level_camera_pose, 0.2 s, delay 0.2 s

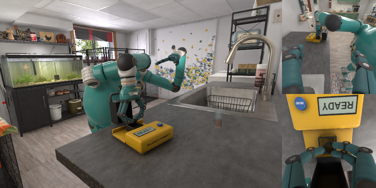R -38 238 574, 8 99 -9, -76 0 -66, 16, tips 0 -19 129, 12 15 130, -12 12 131. L 171 21 1040, -61 32 -72, -76 2 65, 126, tips 0 75 145, 12 -74 147, -12 -74 147. Camera 292, -1 21 98, 100 3 0
R491559393508599491424500434016t500500500i500500500m500500500 L543505510439532428424502565126t500500500i500500500m500500500

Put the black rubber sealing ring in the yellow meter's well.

R491562395508599491425500434001t500502498i500499499m500498498
